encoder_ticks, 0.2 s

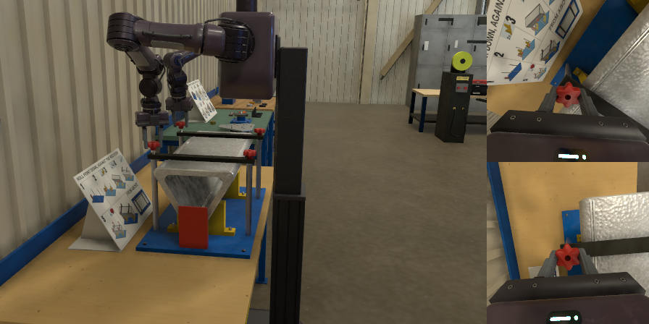R joints 109 69 -131 115 -76 -12 -136, 383 -384 330, -1 -21 -98, -100 1 1, 42. L joints 96 15 -113 107 -68 0 120, 385 17 329, 0 0 -100, -87 -50 0, 42. Torso joints 930. Base. Camera -123 1587 715, 11 -96 -27, -99 -12 2
3293,2837,563,3354,1189,1915,498,42,3145,2218,768,3264,1274,2048,3419,42,930,0,0,2048

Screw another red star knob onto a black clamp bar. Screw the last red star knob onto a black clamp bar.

3284,2835,561,3348,1199,1910,495,32,3139,2211,763,3259,1274,2040,3426,32,930,0,0,2048
